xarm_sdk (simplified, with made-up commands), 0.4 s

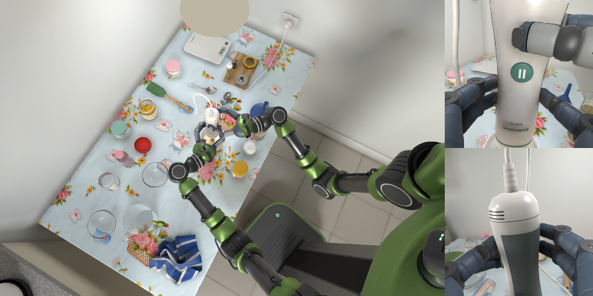R 651 -75 308, 87 49 0, 49 -87 0, 43, tips 0 -31 145, 12 30 146, -12 28 146. L 655 -67 241, 48 -87 -14, -87 -49 0, 41, tips 0 29 144, 12 -28 146, -12 -30 146. Base. Camera 363 231 1264, 19 -24 -95, -73 -68 3
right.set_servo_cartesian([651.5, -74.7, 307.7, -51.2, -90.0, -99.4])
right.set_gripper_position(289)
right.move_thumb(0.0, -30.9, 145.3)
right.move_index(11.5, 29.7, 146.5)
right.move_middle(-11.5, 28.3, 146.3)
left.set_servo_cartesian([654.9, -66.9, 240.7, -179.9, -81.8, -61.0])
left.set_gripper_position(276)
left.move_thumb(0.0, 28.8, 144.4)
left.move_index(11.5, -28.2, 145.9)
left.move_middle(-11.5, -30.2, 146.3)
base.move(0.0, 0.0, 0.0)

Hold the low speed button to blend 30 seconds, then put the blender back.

right.set_servo_cartesian([651.0, -74.7, 308.0, -74.4, -89.9, -76.2])
right.set_gripper_position(187)
right.move_thumb(0.0, -15.4, 142.0)
right.move_index(11.5, 15.2, 142.7)
right.move_middle(-11.5, 14.8, 142.6)
left.set_servo_cartesian([654.8, -66.9, 242.0, -179.7, -81.9, -61.2])
left.set_gripper_position(177)
left.move_thumb(0.0, -6.3, 130.3)
left.move_index(11.5, -0.1, 135.9)
left.move_middle(-11.5, 0.7, 134.9)
